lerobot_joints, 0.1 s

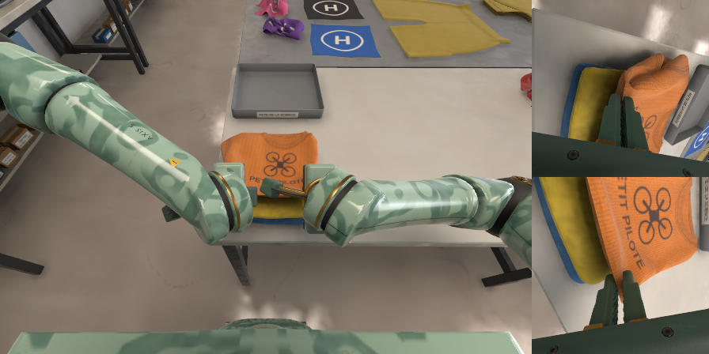R joints 63 29 -81 138 79 -140 55, 397 -89 92, 56 1 -83, 83 0 56, 8. L joints 104 16 -117 133 80 -106 69, 399 60 94, 56 1 -83, 83 1 56, 3. Torso joints 288. Base. Head 0 56. Camera 157 0 511, 56 0 -83, 0 -100 0
{"right_j1.pos": 62.6, "right_j2.pos": 29.4, "right_j3.pos": -80.9, "right_j4.pos": 137.5, "right_j5.pos": 79.1, "right_j6.pos": -140.5, "right_j7.pos": 54.5, "right_grip.pos": 7, "left_j1.pos": 104.0, "left_j2.pos": 16.4, "left_j3.pos": -116.7, "left_j4.pos": 133.4, "left_j5.pos": 79.7, "left_j6.pos": -105.8, "left_j7.pos": 69.0, "left_grip.pos": 3, "t1.pos": 288.2, "forward.pos": 0.0, "left.pos": 0.0, "turn_left.pos": 0.0, "pan.pos": -0.1, "tilt.pos": 56.0}

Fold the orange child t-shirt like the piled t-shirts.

{"right_j1.pos": 61.2, "right_j2.pos": 29.5, "right_j3.pos": -82.4, "right_j4.pos": 138.2, "right_j5.pos": 76.9, "right_j6.pos": -140.8, "right_j7.pos": 55.4, "right_grip.pos": 7, "left_j1.pos": 102.8, "left_j2.pos": 15.4, "left_j3.pos": -118.3, "left_j4.pos": 134.1, "left_j5.pos": 78.2, "left_j6.pos": -107.2, "left_j7.pos": 72.0, "left_grip.pos": 1, "t1.pos": 288.2, "forward.pos": 0.0, "left.pos": 0.1, "turn_left.pos": 0.0, "pan.pos": -0.1, "tilt.pos": 56.1}
